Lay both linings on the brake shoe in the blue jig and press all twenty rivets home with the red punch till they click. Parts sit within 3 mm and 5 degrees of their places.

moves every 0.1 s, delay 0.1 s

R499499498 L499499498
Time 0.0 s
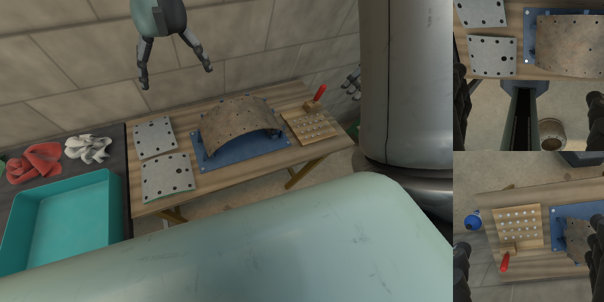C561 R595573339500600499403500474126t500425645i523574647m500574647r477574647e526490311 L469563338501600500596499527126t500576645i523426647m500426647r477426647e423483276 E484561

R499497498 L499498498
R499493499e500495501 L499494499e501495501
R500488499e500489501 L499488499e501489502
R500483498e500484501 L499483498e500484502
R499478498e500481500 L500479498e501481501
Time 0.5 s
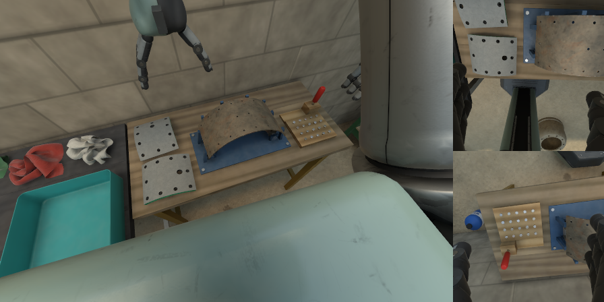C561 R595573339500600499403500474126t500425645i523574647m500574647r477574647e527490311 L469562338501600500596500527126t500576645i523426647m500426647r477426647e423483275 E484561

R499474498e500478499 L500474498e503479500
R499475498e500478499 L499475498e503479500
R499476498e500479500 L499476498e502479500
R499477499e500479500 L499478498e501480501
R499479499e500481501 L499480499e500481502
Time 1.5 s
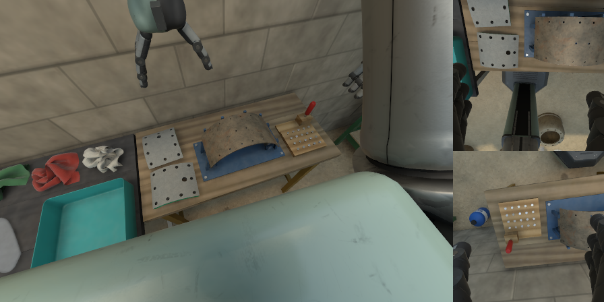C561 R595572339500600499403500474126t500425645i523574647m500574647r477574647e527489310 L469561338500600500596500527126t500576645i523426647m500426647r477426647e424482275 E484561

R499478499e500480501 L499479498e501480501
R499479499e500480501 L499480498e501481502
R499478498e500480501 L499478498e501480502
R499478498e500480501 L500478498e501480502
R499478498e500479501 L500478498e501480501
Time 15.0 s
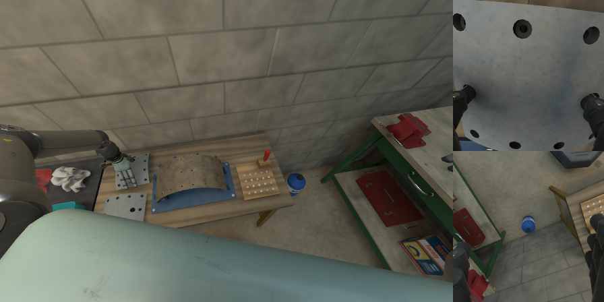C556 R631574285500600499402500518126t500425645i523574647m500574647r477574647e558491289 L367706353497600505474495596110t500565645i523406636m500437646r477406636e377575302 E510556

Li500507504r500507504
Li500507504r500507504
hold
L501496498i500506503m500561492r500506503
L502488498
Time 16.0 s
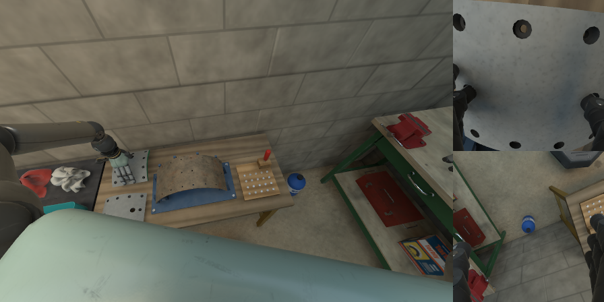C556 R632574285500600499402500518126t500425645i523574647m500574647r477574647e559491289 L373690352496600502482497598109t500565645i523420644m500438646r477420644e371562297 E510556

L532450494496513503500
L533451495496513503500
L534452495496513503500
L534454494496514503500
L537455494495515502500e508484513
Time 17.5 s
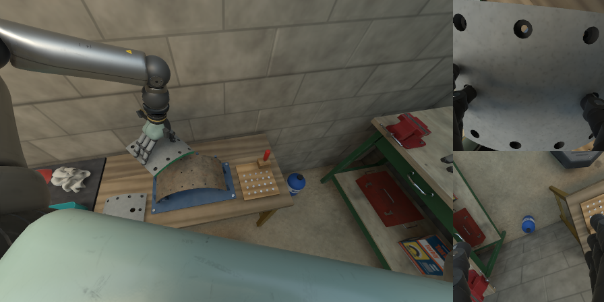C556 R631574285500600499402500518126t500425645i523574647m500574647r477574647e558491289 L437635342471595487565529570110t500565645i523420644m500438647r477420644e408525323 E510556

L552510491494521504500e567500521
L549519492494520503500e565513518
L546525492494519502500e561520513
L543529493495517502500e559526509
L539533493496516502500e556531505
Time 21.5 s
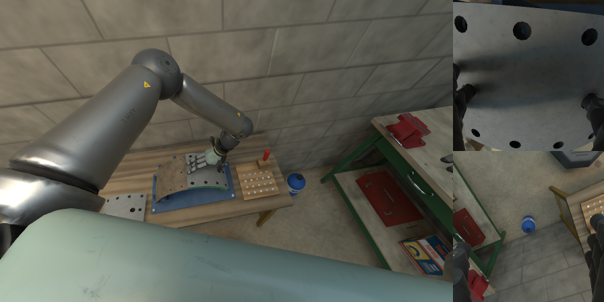C556 R631575285499600499402500518126t500425645i523574647m500574647r477574647e557491289 L474671338454588491586547517117t500569645i523420645m500434646r477420644e461551332 E510556

L505489501i500485490m500495500r500484490
L508484500t500504500i500482488r500484489
L506488499t500499500i500486490m500500501r500488491
Lt500497500i500492494m500501500r500492494
Li500495496r500495496
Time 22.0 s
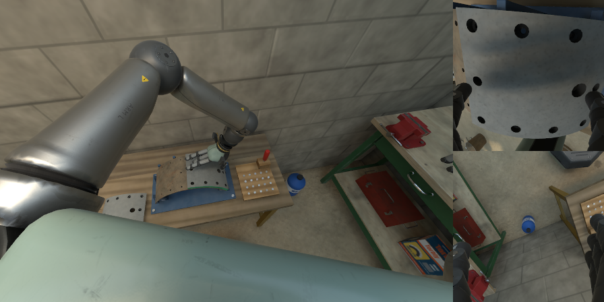C556 R631575285499600499402499518126t500425645i523574647m500574647r477574647e557491289 L477665339454588492587547517126t500573645i523400631m500429647r477400631e462547331 E510556

hold
hold
hold
L498500499
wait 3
L489490495500500499500t500496500m500504500
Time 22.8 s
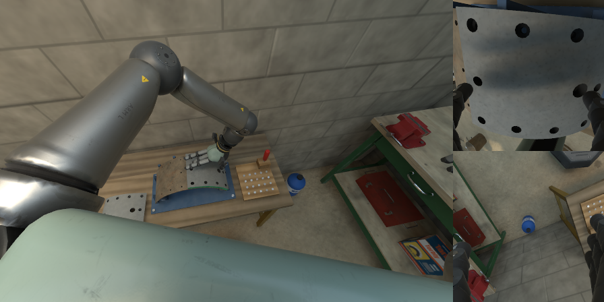C556 R631575285499600499402499518126t500425645i523574647m500574647r477574647e557491289 L477666338454588491587547517124t500572645i523397629m500430646r477398630e462548331 E510556

L477480491501500497500t500491503i500502502m500514504r500501501
L463471487501500495500t500499500i500501500m500501500r500499500
L452466482501500494500t500497501m500505501
L444468479501501493500t500486503i500502502m500523502r500503502e430465493
L440475477500501492500t500501499i500497497m500498499r500501500e425470485
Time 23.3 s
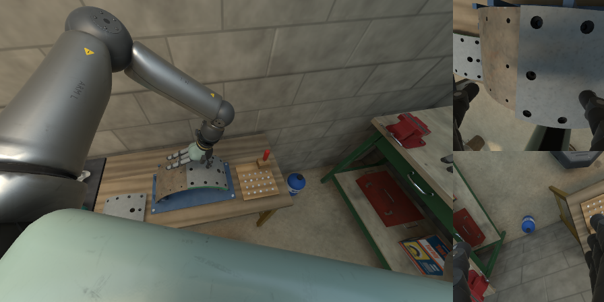C556 R631575285499600499402499518126t500425645i523574647m500574647r477574647e557491289 L457651332462592494591538518105t500565646i523401633m500443649r477399631e433531331 E510556

L439484476500501492500t500503499r500498498
L438493476500501492500t500506498r500498498
L442502477501500493500i500496496
L447509479501500493500r500497498
L451514480501501493500r500497498
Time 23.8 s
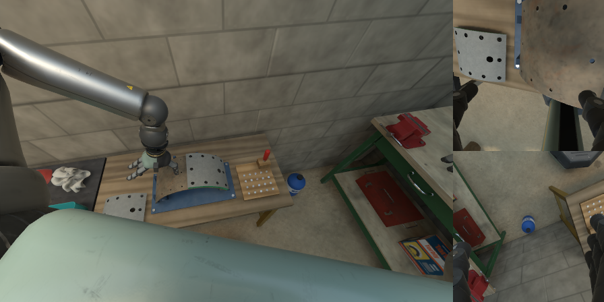C556 R631574285499600499402499518126t500425645i523574647m500574647r477574647e558491289 L426649320476597496596524517114t500567645i523401632m500435647r477402634e390528315 E510556

L453519481501501494500r500496496
L453523481501500494500r500497497
L452528481501500493500r500496496
L451533480501501493500r500497498
L452537481501501493500
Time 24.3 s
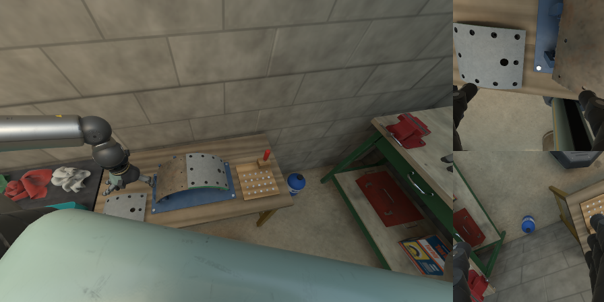C556 R631574285499600499402500518126t500425645i523574647m500574647r477574647e558491289 L400663311489599497598511516115t500567645i523401632m500435647r477400632e359551276 E510556

L453540481502501493500r500497497e485523441
L453542481502501494500e493506462
L449545481502501494500e496495481
L452544483502501494500e499494498
L459540485502501495500e501499512
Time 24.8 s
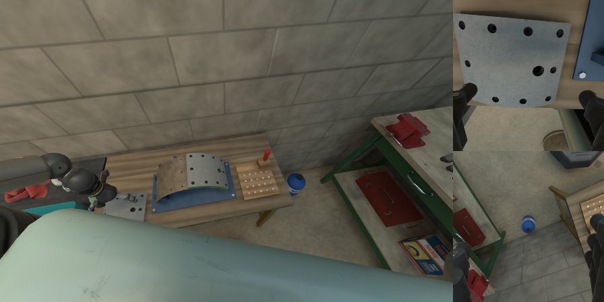C556 R632575285499600499402500518126t500425645i523574647m500574647r477574647e558491290 L374686302500600499599500515115t500567645i523401632m500435647r477398629e354556260 E510556

L471533489502501496500
L485523493
L495511496501500499500
L500503498
hold
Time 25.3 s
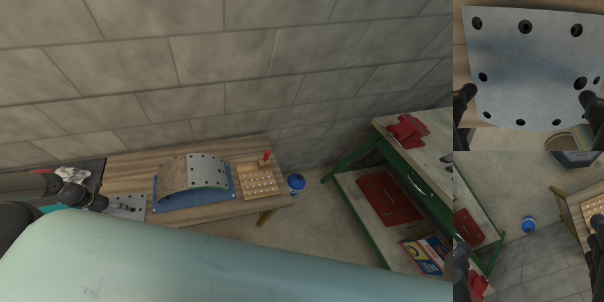C556 R632575285500600499402500518126t500425645i523574647m500574647r477574647e559491290 L365697298505600500599495514115t500567645i523401632m500435647r477398629e356557265 E510556

hold
hold
hold
L502498499
hold
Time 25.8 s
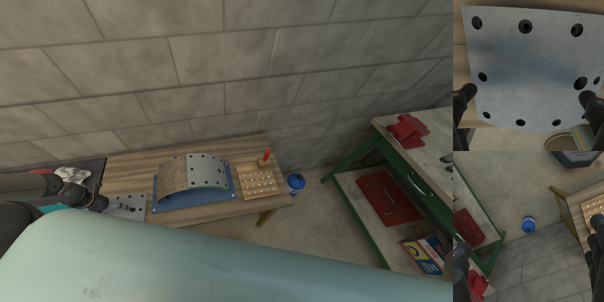C556 R632575285500600499402500518126t500425645i523574647m500574647r477574647e558491290 L365697298505600500599495514115t500567645i523401632m500435647r477398629e356557265 E510556

hold
L501499499
hold
hold
L501508500500499501500
L502517500500498501500
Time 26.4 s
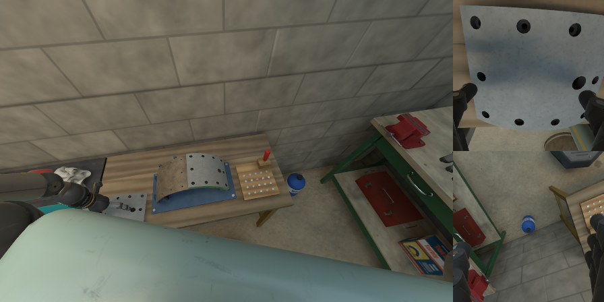C556 R632575285500600499402500518126t500425645i523574647m500574647r477574647e558491290 L366698299504600500599496515115t500567645i523401632m500435647r477398629e356558267 E510556

L503517500
L502512500500499500500
L502509499e504508509
L501508498e503508506
L501505498e502505504
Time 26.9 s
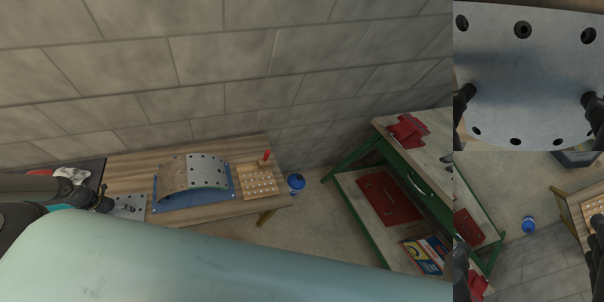C556 R632575285500600499402500518126t500425645i523574647m500574647r477574647e558492290 L366706299504600500599496516116t500568645i523401632m500434647r477398629e358562273 E510556

Le501502502
hold
Lt500499500
Lt500493501i500497497m500509502
Lt500479503i500499499m500532503r500505504
Lt500465502i500502502m500554497r500506505
Lt500460500i500505504m500560493r500506505
Li500506504m500560493r500506505
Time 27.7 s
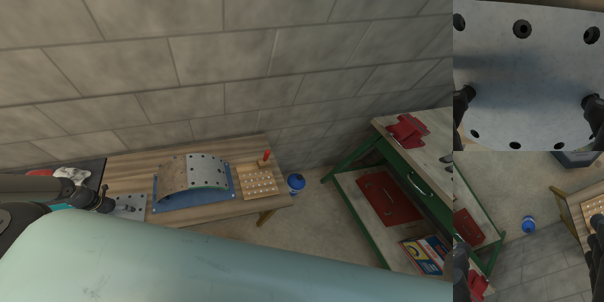C556 R631575285500600499402500518126t500425645i523574647m500574647r477574647e558492290 L366706299503600500599497516110t500565645i523403634m500437647r477402633e358563274 E510556

Li500506504r500506505
Li500506504r500507505
Li500507504r500507504
Li500507504r500507504
Li500506503r500507504
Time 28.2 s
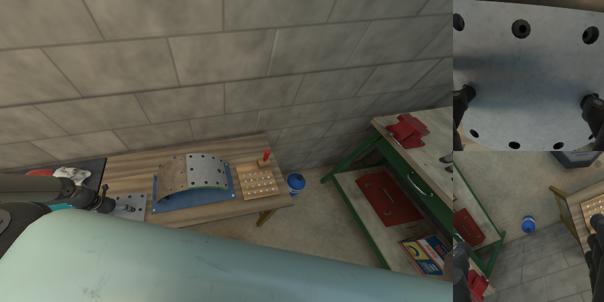C556 R631575285500600499402500518126t500425645i523574647m500574647r477574647e558492290 L366706299503600500599497516110t500564645i523413641m500437647r477412640e358563274 E510556

L500498499i500505503r500507504
L500494499i500505502r500506503
L500483499
L504470501501500498500i500503501r500503501
L512458504501500495500
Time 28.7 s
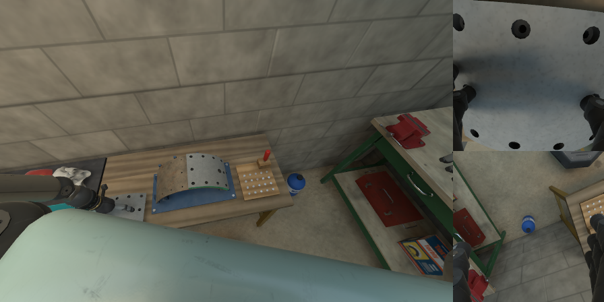C556 R632575285500600499402500518126t500425645i523574647m500574647r477574647e559491289 L367702298504600500599497516109t500563645i523420644m500437647r477419644e357559268 E510556

L520448508502499493500
L526448512502499491500
L529454514502500490500
L533460516501500490500
L536462518502500489500
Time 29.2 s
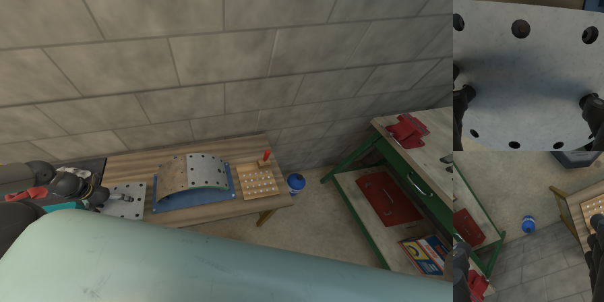C556 R632575285500600499402500518126t500425645i523574647m500574647r477574647e559492290 L378679305517599503597483517110t500564646i523420644m500436647r477420644e354552255 E510556

L538467519502500489500
L540471519502500489500
L544475520502500489500
L545480521502500488500
L545488521502500487500
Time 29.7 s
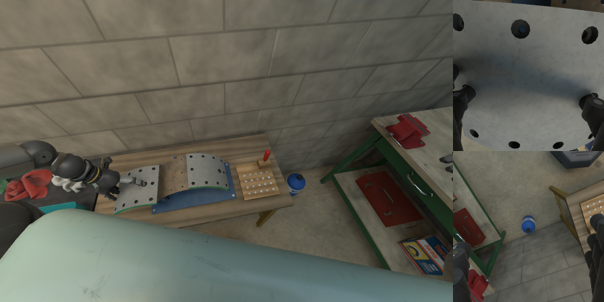C556 R632575285500600499402500518126t500425645i523574647m500574647r477574647e559492290 L400665316535593506592464517110t500563646i523420644m500436647r477420644e354552257 E510556

L544495521503500487500
L536503517502499488500
L527508512502499491500
L517511505502500495500
L511511500
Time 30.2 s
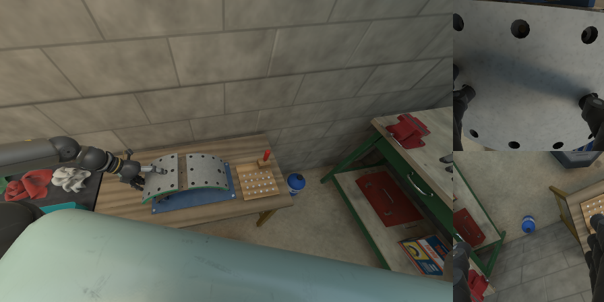C556 R632575285500600499402500518126t500425645i523574647m500574647r477574647e558491289 L420667325553585509583447516110t500563646i523420644m500436647r477420644e357556268 E510556

L505506499
L502500498
hold
hold
L500496499500500499500
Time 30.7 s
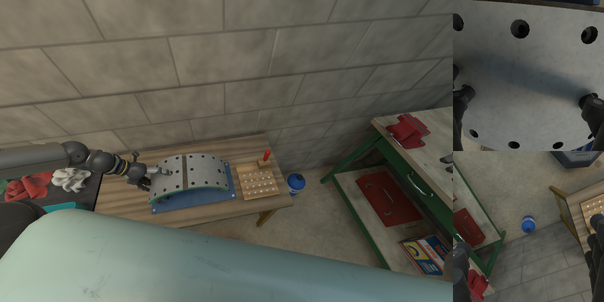C556 R632575285500600499402500518126t500425645i523574647m500574647r477574647e558491289 L422670326553584510583446515110t500563646i523420644m500436647r477419644e357557270 E510556

hold
L502499500500499500500
L504504503500498500500
L506507504
L505506503
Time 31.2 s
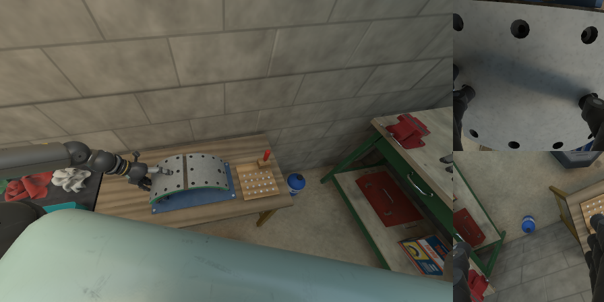C556 R632575285500600499402500518126t500425645i523574647m500574647r477574647e559492290 L423672327553584510582446517110t500563646i523420644m500436647r477419644e358558273 E510556

L503504502500500499500
L501502501
L500501501
L500500501501500498500
L500500501
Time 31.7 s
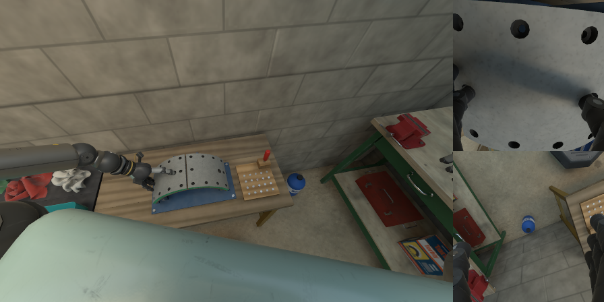C556 R632575285500600499402500518126t500425645i523574647m500574647r477574647e558491290 L424676328554584510582445517110t500563646i523420644m500436647r477419644e359560276 E510556

L500500501
hold
hold
L500501501t500481502i500501501m500532502
Lt500499500i500500501m500500501r500500501
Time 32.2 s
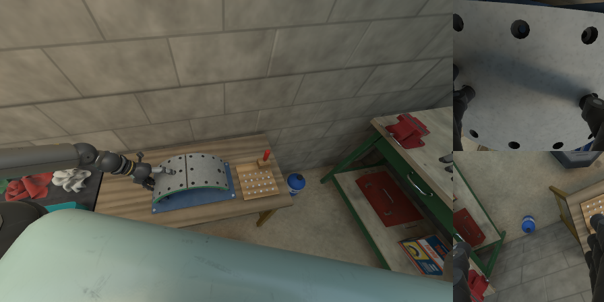C556 R631575285500600499402500518126t500425645i523574647m500574647r477574647e558492290 L424676329554584510582445517110t500563646i523419644m500436647r477419644e359560277 E510556

L499500501t500501500i500501500m500499500r500500501
Li500500499r500501500
L498499500500500499500t500500501i500501500m500501500
L498498500t500501501m500500501
L498497500t500503501i500501501m500497501
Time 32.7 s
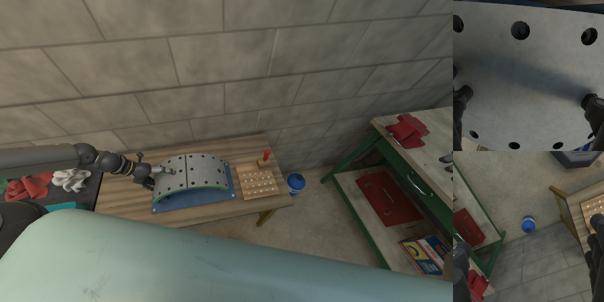C556 R631575285500600499402500518126t500425645i523574647m500574647r477574647e558492290 L424676329555583510581445517115t500566645i523418643m500433647r477419643e359560276 E510556

L496495499t500504500m500496501
L493487498500498502500t500504500
L491479498499497505500
L498476497495494511500t500502500i500495497r500495498
L507476498493490517500i500487492m500501499r500489494
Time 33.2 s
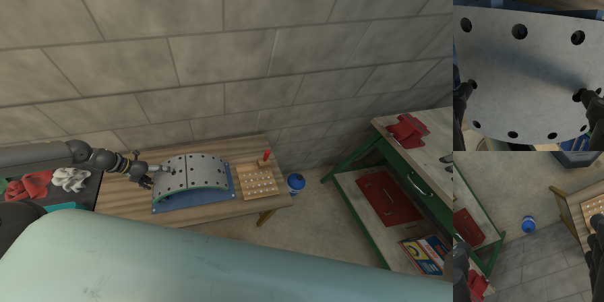C556 R631575285500600499402500518126t500425645i523574647m500574647r477574647e558492290 L421669329550586510583449521124t500570646i523419644m500429648r477419643e357557272 E510556

L511476500492488521500t500501499i500486492r500487492
L511476500491488522500i500487492r500487491
L511476501492488521500i500490493r500490493
L509478501492488520500i500494495r500493495e522499548
L506483500494491516500i500496496r500494496e523496544
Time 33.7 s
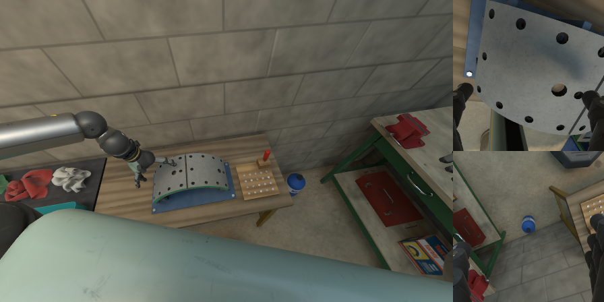C556 R631575285500600499402500518126t500425645i523574647m500574647r477574647e558492290 L425657330515599505588485545124t500572645i523401632m500430647r477402633e363556287 E510556

L505487500496494512500e520498534
L503492498497497507500i500498498e512499520
Li500498498
Lr500498498
L500500499i500496496
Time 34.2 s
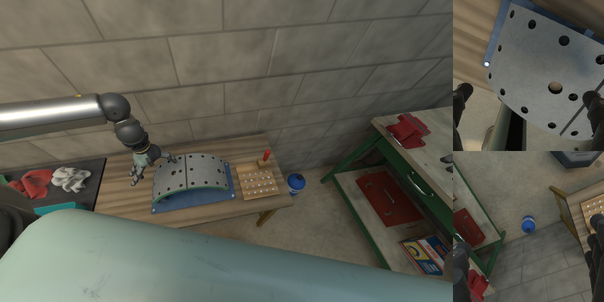C556 R631575285500600499402500518126t500425645i523574647m500574647r477574647e558491289 L427652330500600500585500552124t500572645i523401632m500430647r477399631e368555296 E510556

Li500496496
Lt500501500m500499500
Lt500502500m500498500
Lt500503500i500497498m500497500
Lt500503500m500497500
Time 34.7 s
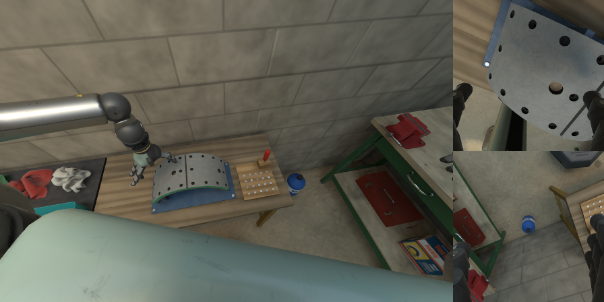C556 R631575285500600499402500518126t500425645i523574647m500574647r477574647e558491289 L427652330500600499585500552126t500573645i523401633m500428647r477399631e368555296 E510556

Li500496496
Li500498498
hold
hold
B500499500
B500491499
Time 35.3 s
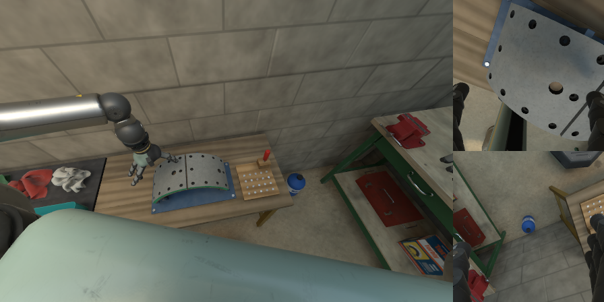C556 R631575285500600499402500518126t500425645i523574647m500574647r477574647e558491289 L427652330500600500585500552126t500576645i523398629m500426646r477399631e369555296 E510556

B501476497
B502461496
B503451495
B503447494
B502449494
